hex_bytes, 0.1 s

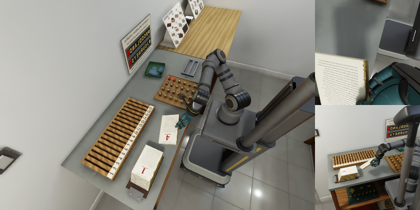R 82 710 378, -73 52 -44, 44 85 27, 5, tips 12 31 103, 17 49 104, 3 47 105. Base. Camera 887, -3 81 59, 100 4 0

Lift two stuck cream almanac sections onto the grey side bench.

8048017FC800800800FFF8008008008008008008008008007FC7CF800
